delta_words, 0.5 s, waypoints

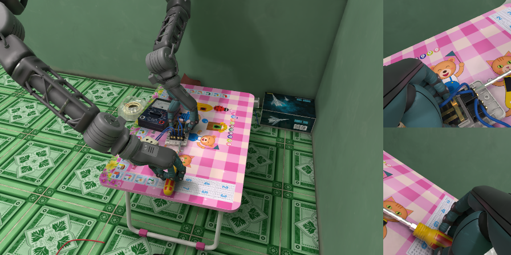R -43 604 564, 27 96 5, 96 -26 -13, 22, tips 16 28 125, 24 65 125, 7 66 125, -10 41 61. L -24 603 787, -20 96 -18, -97 -16 20, 35, tips 14 -21 124, 21 -71 125, 4 -71 125, -13 -70 121. Base. Camera 924, 2 61 79, 100 -3 0

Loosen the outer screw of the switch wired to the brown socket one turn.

R right 0 open 5t500497500i500503500m500503500r500500500 L left 1 down 4 away 2 tipaway 0 close 15t502463486i500521494m500508498r500506498 B500500500
